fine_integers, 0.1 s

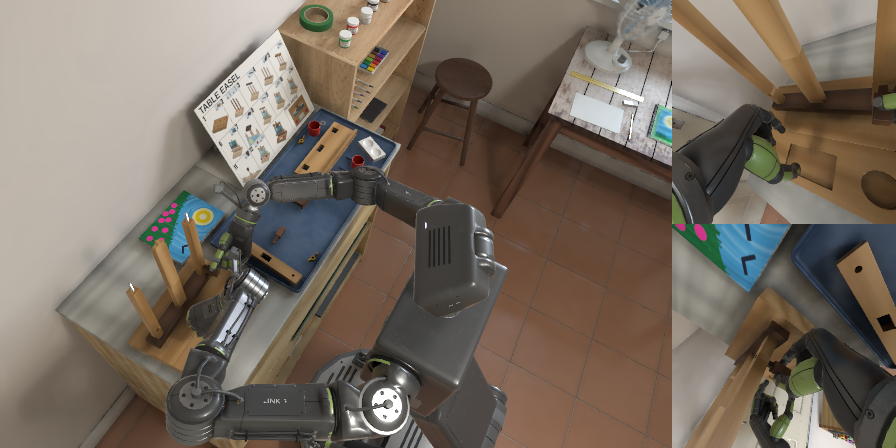R 548 65 106, -7 100 -2, 0 -2 -100, 3, tips 15 34 124, 16 60 125, 7 45 63, -10 43 56, -22 42 51. L 473 184 94, 1 -2 -100, -70 -71 1, 36, tips 15 -12 124, 15 -81 125, 6 -44 74, -10 -40 66, -21 -39 60. Base. Camera 84 483 1276, 19 -51 -84, -87 -49 10
54818,6453,10552,-15917,-549,531,317,1476,3405,12413,1563,5978,12505,663,4465,6285,-990,4293,5621,-2173,4163,5122,47287,18394,9353,28895,-11895,293,3586,1543,-1174,12418,1530,-8148,12519,613,-4372,7410,-999,-4020,6597,-2119,-3872,6005,0,0,0

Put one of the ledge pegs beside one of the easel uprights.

55793,6519,10528,-15920,-540,525,0,1611,4705,12016,1792,4638,12046,656,4414,6350,-1007,4280,5595,-2120,4119,5154,47302,18400,9344,28891,-11893,290,3582,1548,-1181,12419,1528,-8136,12519,614,-4373,7420,-1005,-4023,6587,-2088,-3866,6012,0,-18,1
